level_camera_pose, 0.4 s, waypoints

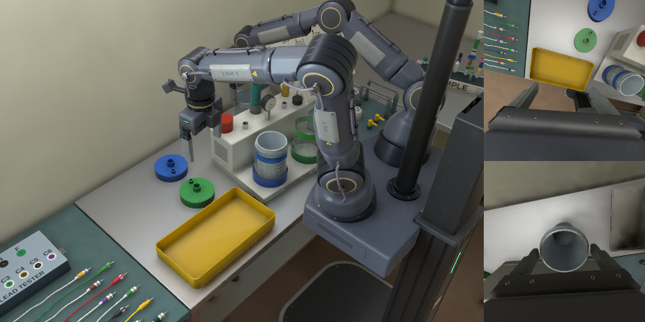R 16 1002 1468, 0 100 0, 75 0 66, 103. L -95 797 957, 0 100 0, 56 0 83, 103. Base. Camera 1121, 0 66 75, 100 0 0
R504750617500600500575500566103 L476699489500600500556500583103 B500500500

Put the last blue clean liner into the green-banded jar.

R504751617500600500575500566100
